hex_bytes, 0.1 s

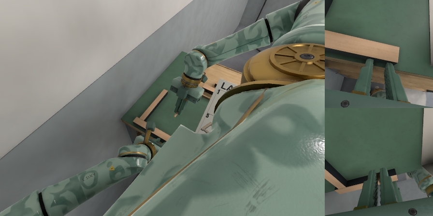R 65 523 362, -25 91 -33, 80 0 -60, 6. L -5 584 251, 36 75 55, 84 -1 -54, 20. Base. Head -52 54. Camera 603, 0 81 58, 100 0 0

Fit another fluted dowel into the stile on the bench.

78B8068767E97B67C5FFF800800800800800800D12800800800800800
